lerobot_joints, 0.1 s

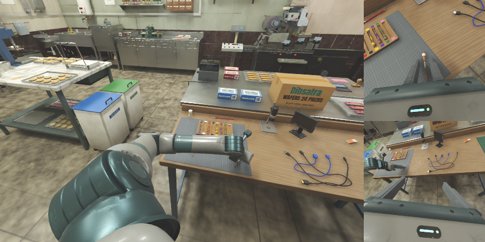R joints 58 39 -44 113 -103 70 24, 652 -76 275, 37 69 -62, 66 -66 -34, 128. L joints 30 51 -41 114 -156 81 62, 648 390 32, 59 18 -79, 29 -96 0, 32. Torso joints 720. Camera 102 75 660, 43 69 -58, 85 -53 0
{"right_j1.pos": 58.5, "right_j2.pos": 39.0, "right_j3.pos": -43.6, "right_j4.pos": 112.8, "right_j5.pos": -103.2, "right_j6.pos": 69.6, "right_j7.pos": 23.8, "right_grip.pos": 100, "left_j1.pos": 30.2, "left_j2.pos": 50.9, "left_j3.pos": -41.0, "left_j4.pos": 114.3, "left_j5.pos": -155.7, "left_j6.pos": 81.2, "left_j7.pos": 61.7, "left_grip.pos": 25, "t1.pos": 720.3}

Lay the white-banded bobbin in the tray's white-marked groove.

{"right_j1.pos": 58.4, "right_j2.pos": 39.1, "right_j3.pos": -43.6, "right_j4.pos": 112.9, "right_j5.pos": -103.2, "right_j6.pos": 69.6, "right_j7.pos": 23.8, "right_grip.pos": 100, "left_j1.pos": 29.1, "left_j2.pos": 50.6, "left_j3.pos": -41.3, "left_j4.pos": 113.3, "left_j5.pos": -156.9, "left_j6.pos": 79.7, "left_j7.pos": 61.9, "left_grip.pos": 25, "t1.pos": 720.4}
